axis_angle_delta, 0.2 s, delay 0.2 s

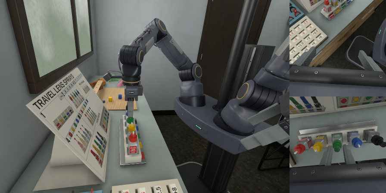R 514 7 129, 0 0 -100, -26 -97 0, 27. L 337 352 234, 27 -52 -81, -89 -46 0, 110. Base. Camera 678 508 410, -38 -85 -37, -92 39 6

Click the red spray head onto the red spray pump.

right position: 1.7 -7.3 4.4; rotation: -0.11 -0.17 0.98 1.4
left position: 0.0 0.0 0.0; rotation: 0.47 -0.75 -0.47 0.2
base: 0.0 0.0 0.0
